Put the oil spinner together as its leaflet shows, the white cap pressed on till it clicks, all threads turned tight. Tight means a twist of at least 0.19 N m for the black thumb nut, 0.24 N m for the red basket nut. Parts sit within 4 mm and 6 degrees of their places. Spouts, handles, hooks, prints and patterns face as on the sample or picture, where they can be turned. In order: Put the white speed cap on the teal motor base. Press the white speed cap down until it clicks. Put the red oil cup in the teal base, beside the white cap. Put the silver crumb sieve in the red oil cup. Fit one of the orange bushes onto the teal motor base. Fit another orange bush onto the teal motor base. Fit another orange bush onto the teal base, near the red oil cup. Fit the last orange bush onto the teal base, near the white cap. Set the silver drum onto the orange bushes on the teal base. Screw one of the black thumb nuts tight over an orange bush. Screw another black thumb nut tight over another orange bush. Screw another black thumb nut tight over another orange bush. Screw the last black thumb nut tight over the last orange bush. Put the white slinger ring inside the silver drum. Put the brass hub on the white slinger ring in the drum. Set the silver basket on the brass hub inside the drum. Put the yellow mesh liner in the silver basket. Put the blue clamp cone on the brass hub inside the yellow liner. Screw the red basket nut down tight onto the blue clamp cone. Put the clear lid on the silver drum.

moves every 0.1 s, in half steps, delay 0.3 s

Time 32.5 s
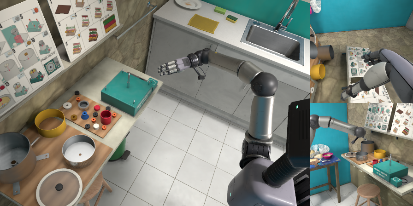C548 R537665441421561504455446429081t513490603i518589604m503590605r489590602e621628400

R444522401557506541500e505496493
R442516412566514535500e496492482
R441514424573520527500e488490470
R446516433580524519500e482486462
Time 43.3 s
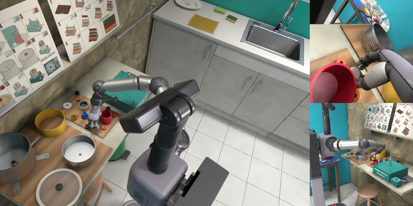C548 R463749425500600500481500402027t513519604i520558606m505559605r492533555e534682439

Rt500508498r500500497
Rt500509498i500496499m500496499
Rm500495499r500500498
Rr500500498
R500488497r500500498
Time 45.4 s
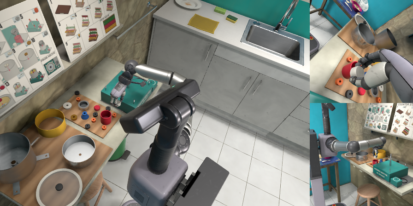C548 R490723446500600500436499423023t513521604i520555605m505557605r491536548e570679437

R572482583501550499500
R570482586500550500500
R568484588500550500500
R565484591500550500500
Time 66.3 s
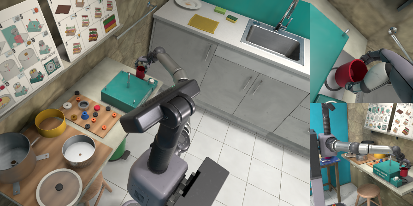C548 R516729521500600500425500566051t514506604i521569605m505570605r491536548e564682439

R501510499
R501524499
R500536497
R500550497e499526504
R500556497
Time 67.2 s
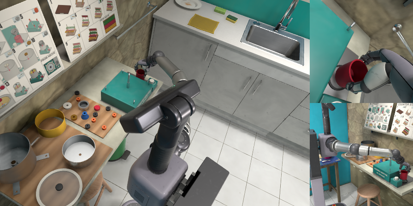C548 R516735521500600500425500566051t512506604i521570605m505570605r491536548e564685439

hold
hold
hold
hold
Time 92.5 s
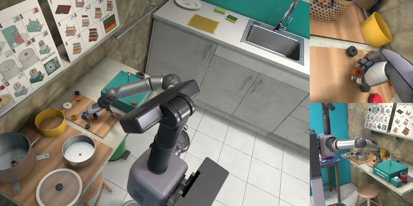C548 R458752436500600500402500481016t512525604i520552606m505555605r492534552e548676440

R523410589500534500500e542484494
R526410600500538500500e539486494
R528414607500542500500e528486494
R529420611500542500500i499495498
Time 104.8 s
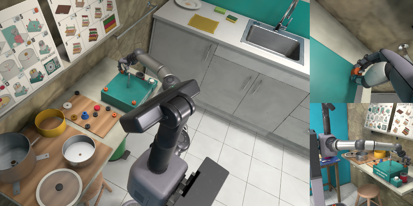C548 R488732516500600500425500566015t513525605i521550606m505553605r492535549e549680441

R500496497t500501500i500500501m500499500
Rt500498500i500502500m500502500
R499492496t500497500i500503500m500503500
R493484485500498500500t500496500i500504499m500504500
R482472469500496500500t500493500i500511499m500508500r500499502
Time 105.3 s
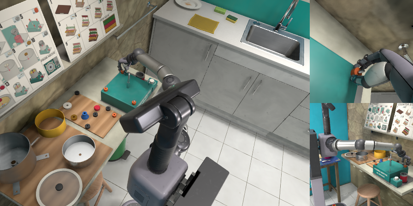C548 R488732516500600500425500566016t513524605i521551607m505554605r492535549e548680440

R471456444500494500500t500493500i500511500m500508500r500499504e531472494
R463442420500492500500r500499505e542464491
R457436398500488500500r500500504e551462488
R458438382500486500500r500500503e552464486
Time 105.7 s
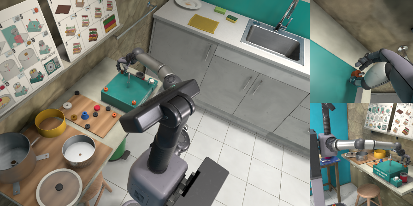C548 R487729514500600500424500565028t513518605i521558605m505560605r492534549e549678440

R464450371500486500500e555474486
R469466362500486500500
R480488359500484500500r500500501
R490510357500484500500
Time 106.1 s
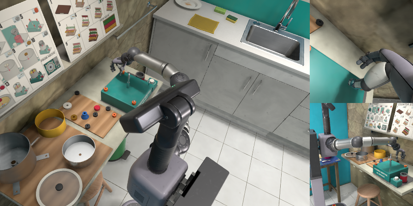C548 R480720498500600500421500561037t513515605i521564606m505564605r492534554e556672439

R503534361500484500500
R512554367500486500500
R517574378499486499500
R523588389499488499500
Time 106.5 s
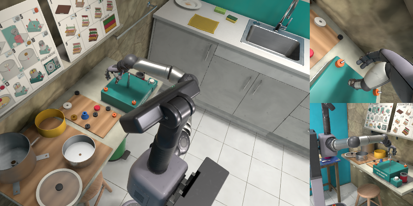C548 R477718477500600501416499554037t513514605i521564606m505564605r492534555e565670436

R525598402499490499500
R527600415499490501500
R523590433
R519572452499494501500
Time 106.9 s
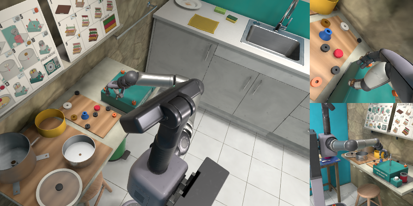C548 R480728460500600501413500549037t513514605i521564606m505564605r492534556e573675435

R511546472
hold
hold
hold
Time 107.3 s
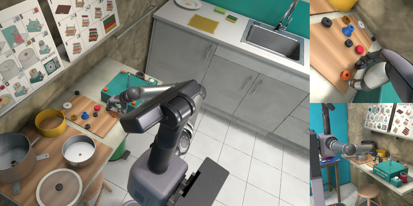C548 R484744448499600500411499545037t513514605i521564606m505564605r492534556e578682435

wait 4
R497500500
hold
hold
R499498499
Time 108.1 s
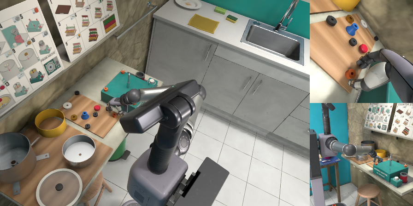C548 R484746447500600500410500544037t513514605i521564606m505564605r492534556e578683435

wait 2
R500510497t500506500i499493500m500495500
R500520497
R500530497i500492500m500495500
R500532497t500505500i500492500m500495500
R500524497t500505500i500492500m500495500
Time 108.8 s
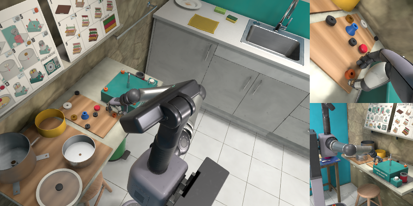C548 R484746447500600500410500544037t513515605i521564606m505564605r492534556e578683435

Rt500505500i500492499m500495500
Rt500500499i500495499m500495500
Rt500499500i500499500m500495500
Rt500503499i499498499m500499499
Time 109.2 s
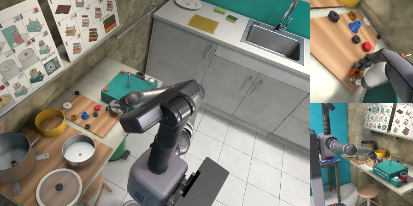C548 R484750447499600500410500544022t513521605i520554606m505557605r492534556e576683435

Rt501510498i499496499m500499499r500500499
Rt501509498m500500499r500500497
Rt500507499i500497499
Rt500505499m500498499
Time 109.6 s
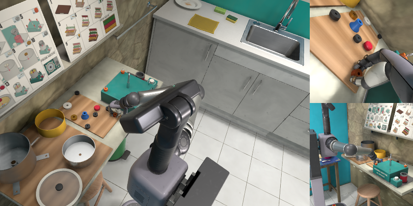C548 R484751447500600500410500544016t513522605i520549606m505552606r492534556e576683435

Rm500497499r500500498
R500488500t501506499r500500498
R500472500
R504444504i499496499r500501498
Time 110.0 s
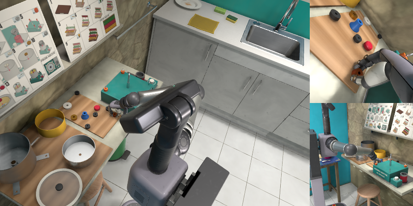C548 R484752447500600500410500544015t513524604i520549606m505554605r492534553e576683435

R512416511501498499500
R523394522501496499500
R535384536500494500500t501507498
R549390550500492500500r500500499
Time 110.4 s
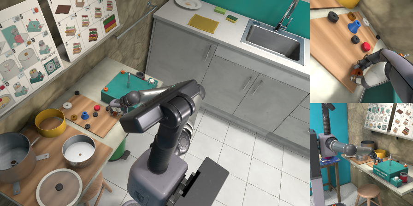C548 R484749447500600500410500544014t513524605i520548605m505554605r492534551e578683435

R561406564500488500500t501508498
R574428576499486499500m500497499r500501499
R582450588499484499500
R588468596500484500500
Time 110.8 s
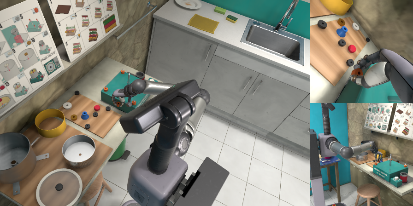C548 R489731453499600500409499542014t513524605i520548606m505554605r492535550e584688432

R592484600500484500500
R594490601501484499500
R594496601501484499500
R592496600501484499500
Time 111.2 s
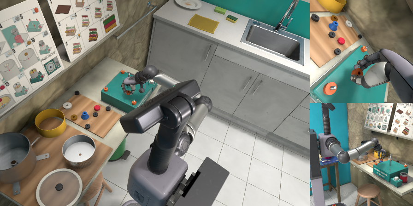C548 R501722466500600499406500535014t513525604i520548606m505554605r492536549e589696429

R590496597501484499500
R581494586501486499500
R564492570503490500500
R543492547503494500500
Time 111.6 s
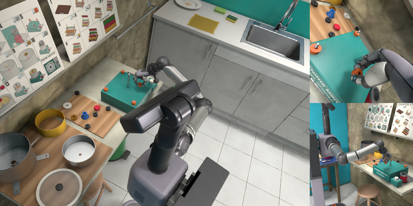C548 R516721482500600499404500527014t513525604i520548606m505554605r492536549e590697428

R525494526
R510496510501498499500
hold
hold
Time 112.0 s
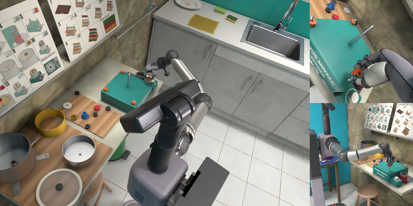C548 R527720494499600500402499521014t513525604i520548606m505554605r492536549e587692430

hold
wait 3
R499500496t501507498i499495498
hold
hold
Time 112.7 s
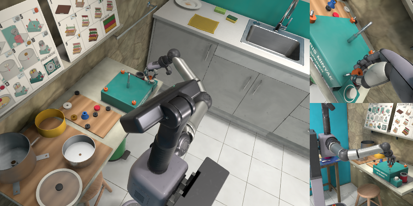C548 R529720496500600500402500520014t513525604i520548606m505554605r492536549e587691430

hold
R496504496
R496510493
R496522493
R497532494
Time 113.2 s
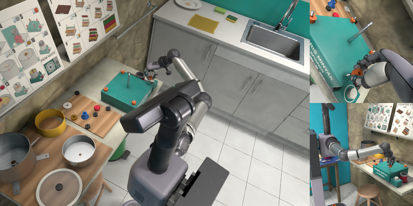C548 R529720496500600500402500520014t513524604i520548605m505553605r492536549e587691430

R499544496
R499548499
R499546499
R499538499
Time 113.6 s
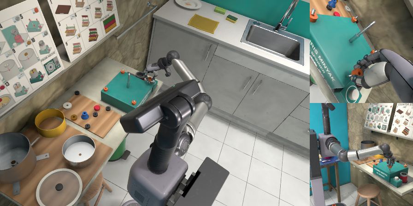C548 R528722495500600500402500520014t513524604i520548605m505553605r492536549e588692430

R500524497
R500512497
hold
hold
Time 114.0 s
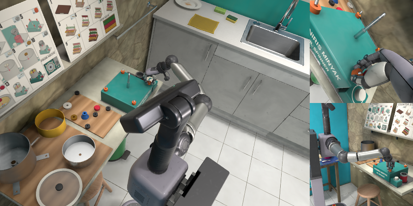C548 R528730495500600500402500520014t513524604i520548605m505553605r492536549e588694429

hold
Rt501506499i499497499m500498499
R499496499t500502500i500499500m500499500
R499494499t500499500i500501500m500501500
R497492497t500498500i500502500m500502500
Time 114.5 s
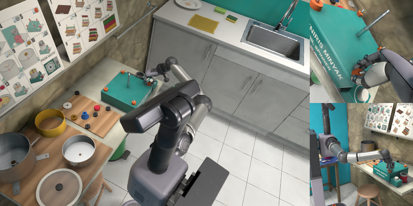C548 R528732495500600500402500520014t513524604i520548605m505553605r492536549e588695429

R494482492t500497500i500503500m500504500
R488470486t500496500i500504500m500505500
R474462469500500503500t500497500i500508500m500503500r500499503
R458460454t500499500r500498505e510506493
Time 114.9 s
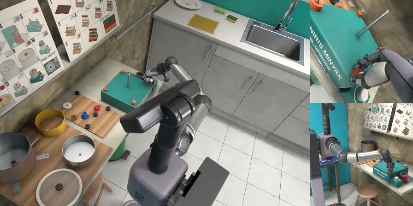C548 R528732495500600500402500520016t513523605i520549606m505554605r492536549e588695429

R438470429500500506500r500498505
R423482412500500506500r500499504
R412496401502500507500
R408504397502500507500
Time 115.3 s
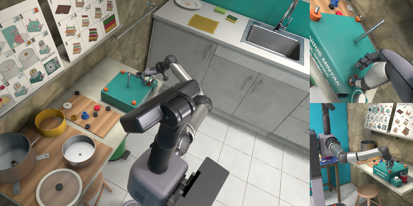C548 R525727492499600500402499520026t512519605i520556605m505559605r492535551e589695429

R408512397502500507500r500500501
R412516401500500508500
R426518415500498508500
R442514433
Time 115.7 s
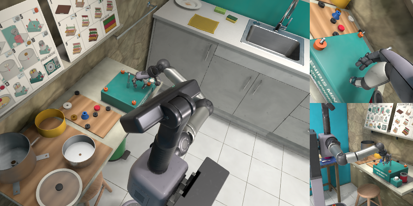C548 R512725478496600501402496520026t512520605i520558605m505559605r492534555e591698427

R465508458
R483504478
hold
hold
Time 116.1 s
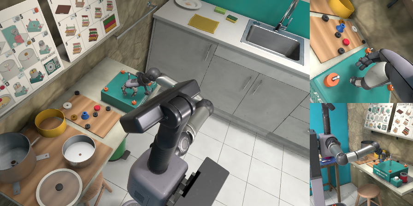C548 R500728464492600502402492520026t512520605i520558605m505559605r492534556e591698427

hold
hold
R499498499t500497500i500505501m500502500r500500501
Rt500488502i499515502m500510502r500499511
Rt500477501i498522501m499520502r499510534
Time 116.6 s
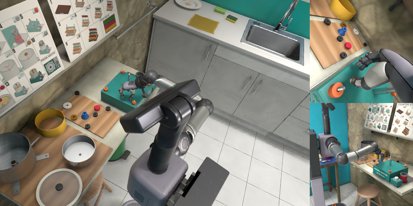C548 R498728461492600501402491519026t512520605i520558605m505559605r492534556e591698427

Rt500474499i497525498m498526500r498537545
Rt500481497m498520499r498551535
Rm499513498r499543514
Rr500523501
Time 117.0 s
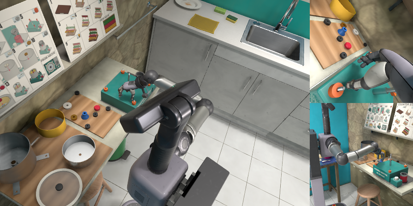C548 R498728461491600501402491519058t512504606i519577607m505573608r491535579e591698427

Ri500503499r500512498
R496498496t500504501i500497500m500496499r500500498
R486498483501500501500t500511501i500488500m500488499r500491499
R468496467t500514501m500488500
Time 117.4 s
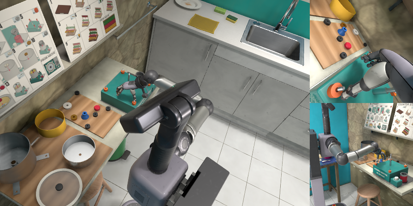C548 R498728461491600501402491519081t512490603i517587605m503589606r490584604e591698427

R448494442501500504500t500512500i500489500m500487500r500488500
R428490419500500506500t500511500i500488500m500488500r500488500
R413488403502500507500t500511500i500487500m500488500r500488500
R405488394502500507500t500512500i500488500m500488500r500488500
